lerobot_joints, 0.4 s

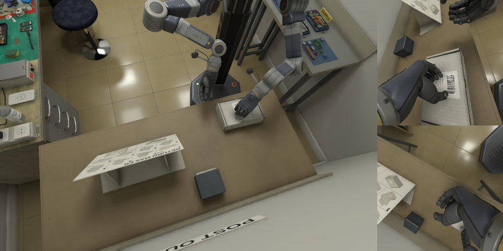R joints 48 100 -106 122 50 -74 -101, 500 -214 161, 96 -4 -27, -27 -23 -93, 18, tips 15 30 124, 21 64 125, 4 63 125, -13 63 121, -27 66 109. L joints 11 54 -51 82 46 -88 -2, 514 -6 88, -13 11 -98, -63 76 17, 40, tips 15 -19 124, 21 -74 125, 4 -74 125, -13 -75 122, -27 -77 109. Torso joints 589. Base. Camera 956 -319 983, -35 3 -94, 0 100 3
{"right_j1.pos": 47.9, "right_j2.pos": 100.2, "right_j3.pos": -105.9, "right_j4.pos": 122.0, "right_j5.pos": 49.7, "right_j6.pos": -74.5, "right_j7.pos": -101.2, "right_grip.pos": 19, "right_thumb_x.pos": 15.4, "right_thumb_y.pos": 30.2, "right_thumb_z.pos": 124.4, "right_index_x.pos": 21.3, "right_index_y.pos": 63.5, "right_index_z.pos": 125.3, "right_middle_x.pos": 4.3, "right_middle_y.pos": 63.2, "right_middle_z.pos": 125.3, "right_ring_x.pos": -12.6, "right_ring_y.pos": 63.3, "right_ring_z.pos": 121.4, "right_little_x.pos": -27.4, "right_little_y.pos": 66.0, "right_little_z.pos": 109.5, "left_j1.pos": 11.1, "left_j2.pos": 53.6, "left_j3.pos": -50.7, "left_j4.pos": 82.1, "left_j5.pos": 46.4, "left_j6.pos": -87.8, "left_j7.pos": -2.0, "left_grip.pos": 41, "left_thumb_x.pos": 14.9, "left_thumb_y.pos": -19.1, "left_thumb_z.pos": 124.2, "left_index_x.pos": 21.1, "left_index_y.pos": -73.6, "left_index_z.pos": 125.2, "left_middle_x.pos": 3.9, "left_middle_y.pos": -73.6, "left_middle_z.pos": 124.7, "left_ring_x.pos": -12.7, "left_ring_y.pos": -74.7, "left_ring_z.pos": 122.1, "left_little_x.pos": -27.5, "left_little_y.pos": -76.8, "left_little_z.pos": 109.4, "t1.pos": 589.2, "forward.pos": 0.0, "left.pos": 0.0, "turn_left.pos": 0.0}

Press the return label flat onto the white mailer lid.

{"right_j1.pos": 48.0, "right_j2.pos": 100.2, "right_j3.pos": -105.8, "right_j4.pos": 122.1, "right_j5.pos": 49.7, "right_j6.pos": -74.5, "right_j7.pos": -101.1, "right_grip.pos": 19, "right_thumb_x.pos": 15.6, "right_thumb_y.pos": 29.8, "right_thumb_z.pos": 124.2, "right_index_x.pos": 21.3, "right_index_y.pos": 63.6, "right_index_z.pos": 125.3, "right_middle_x.pos": 3.5, "right_middle_y.pos": 63.8, "right_middle_z.pos": 125.7, "right_ring_x.pos": -12.9, "right_ring_y.pos": 63.2, "right_ring_z.pos": 121.4, "right_little_x.pos": -27.4, "right_little_y.pos": 66.1, "right_little_z.pos": 109.4, "left_j1.pos": 11.5, "left_j2.pos": 52.0, "left_j3.pos": -52.6, "left_j4.pos": 89.3, "left_j5.pos": 43.7, "left_j6.pos": -91.0, "left_j7.pos": 7.1, "left_grip.pos": 42, "left_thumb_x.pos": 14.9, "left_thumb_y.pos": -18.8, "left_thumb_z.pos": 124.8, "left_index_x.pos": 21.1, "left_index_y.pos": -74.2, "left_index_z.pos": 125.4, "left_middle_x.pos": 3.9, "left_middle_y.pos": -75.3, "left_middle_z.pos": 125.0, "left_ring_x.pos": -12.6, "left_ring_y.pos": -74.7, "left_ring_z.pos": 122.1, "left_little_x.pos": -27.5, "left_little_y.pos": -77.0, "left_little_z.pos": 109.4, "t1.pos": 588.6, "forward.pos": 0.0, "left.pos": 0.2, "turn_left.pos": 0.0}
